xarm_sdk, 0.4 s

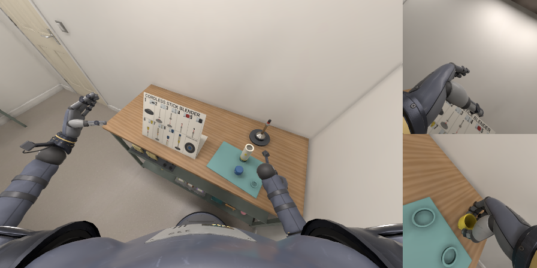R 322 -376 50, 0 0 -100, -16 -99 0, 35, tips 15 21 124, 22 72 125, 4 72 126, -12 65 122, -28 67 109. L 502 385 436, 43 -90 6, -80 -41 -43, 96, tips 15 12 123, 21 -106 124, 4 -106 125, -13 -107 122, -28 -104 102. Camera 122 0 810, 57 0 -82, -1 -100 0
right.set_servo_cartesian([322.4, -375.7, 50.4, -179.8, -0.2, -9.2])
right.set_gripper_position(314)
right.move_thumb(15.0, 21.5, 124.1)
right.move_index(22.0, 71.7, 125.5)
right.move_middle(3.8, 72.2, 125.6)
right.move_ring(-12.0, 65.0, 121.6)
right.move_little(-27.7, 67.2, 109.2)
left.set_servo_cartesian([501.8, 385.1, 435.6, -82.4, -64.4, -161.2])
left.set_gripper_position(850)
left.move_thumb(15.0, 12.0, 123.1)
left.move_index(21.1, -105.6, 124.2)
left.move_middle(4.0, -106.2, 125.3)
left.move_ring(-12.6, -106.9, 121.5)
left.move_little(-28.1, -104.4, 102.2)

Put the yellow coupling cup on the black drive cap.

right.set_servo_cartesian([342.0, -377.7, 98.8, -179.9, -0.3, -5.8])
right.set_gripper_position(184)
right.move_thumb(18.1, 54.4, 113.0)
right.move_index(20.5, 50.8, 119.5)
right.move_middle(4.5, 59.1, 121.5)
right.move_ring(-12.0, 64.9, 121.6)
right.move_little(-27.6, 67.0, 109.2)
left.set_servo_cartesian([501.7, 385.3, 435.6, -82.3, -64.4, -161.2])
